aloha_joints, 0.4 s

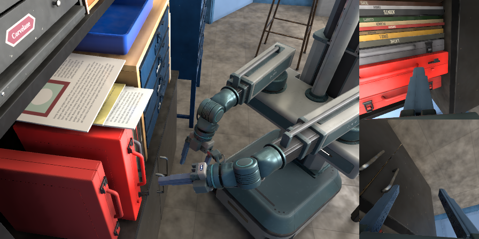R joints -11 8 8 0 -71 0, 536 -79 589, 32 6 -95, -18 98 0, 80. L joints -3 35 60 60 -46 21, 703 -12 730, 66 -66 -36, -25 25 -93, 0. Torso joints 325. Camera 955 387 1418, -44 -58 -69, -80 60 1
[-0.052, 0.035, 0.060, 1.053, -0.798, 0.374, 0.00, -0.186, 0.008, 0.008, -0.001, -1.239, 0.004, 1.00, 0.325]

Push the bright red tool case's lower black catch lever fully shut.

[-0.050, 0.034, 0.060, 1.073, -0.794, 0.359, 0.00, -0.187, 0.007, 0.007, -0.002, -1.226, 0.005, 1.00, 0.277]
